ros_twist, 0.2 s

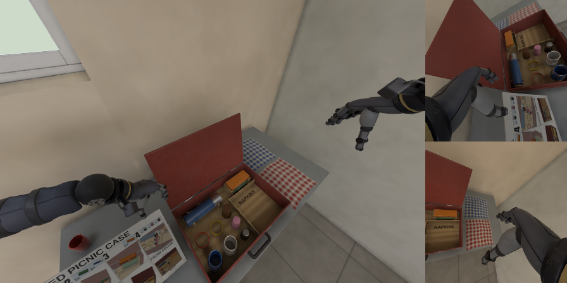R 449 -414 564, 0 0 -100, 100 0 0, 96, tips 15 -12 123, 21 106 124, 4 106 125, -13 107 122, -28 104 102. L 374 196 309, -15 -1 -99, -81 57 12, 73, tips 15 -3 124, 24 -90 125, 7 -91 126, -10 -40 66, -22 -39 59. Base. Head -3 42. Camera 134 -4 828, 75 -4 -67, -5 -100 0

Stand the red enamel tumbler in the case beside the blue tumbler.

right_twist: {linear: {x: 0.000, y: 0.000, z: 0.000}, angular: {x: 0.00, y: 0.00, z: 0.00}}
right_gripper: {position: 0.096}
right_thumb: {thumb_x: 0.000, thumb_y: 0.000, thumb_z: 0.000}
right_index: {index_x: 0.000, index_y: 0.000, index_z: 0.000}
right_middle: {middle_x: 0.000, middle_y: 0.000, middle_z: 0.000}
right_ring: {ring_x: 0.000, ring_y: 0.000, ring_z: 0.000}
right_little: {little_x: 0.000, little_y: 0.000, little_z: 0.000}
left_twist: {linear: {x: 0.015, y: 0.235, z: 0.018}, angular: {x: 0.09, y: -0.11, z: 0.40}}
left_gripper: {position: 0.073}
left_thumb: {thumb_x: 0.000, thumb_y: 0.000, thumb_z: 0.000}
left_index: {index_x: 0.000, index_y: 0.000, index_z: 0.000}
left_middle: {middle_x: 0.000, middle_y: 0.000, middle_z: 0.000}
left_ring: {ring_x: 0.000, ring_y: 0.000, ring_z: 0.000}
left_little: {little_x: 0.000, little_y: 0.000, little_z: 0.000}
cmd_vel: {linear: {x: 0.000, y: 0.000}, angular: {z: 0.00}}
head: {pan: 0.00, tilt: 0.00}
